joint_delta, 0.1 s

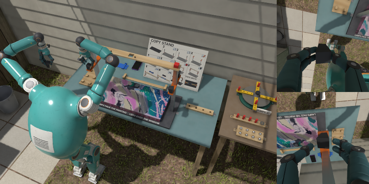R joints 138 46 -80 94 114 -91 -8, 450 5 1111, 12 3 -99, 4 100 4, 50, tips 0 -34 145, 12 33 147, -12 33 147. L joints 133 100 -77 121 -53 107 -28, 334 303 1120, -7 -1 -100, 12 -99 0, 26, tips 0 22 145, 12 -21 146, -12 -21 146. Torso joints 424. Base. Camera -672 -947 2346, 60 28 -75, 38 -92 -4

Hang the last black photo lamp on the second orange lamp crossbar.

R525526497502525467502499t500501500i500501500m500500500 L482471485436488511505485t500475490i500523491m500522491 B500500500
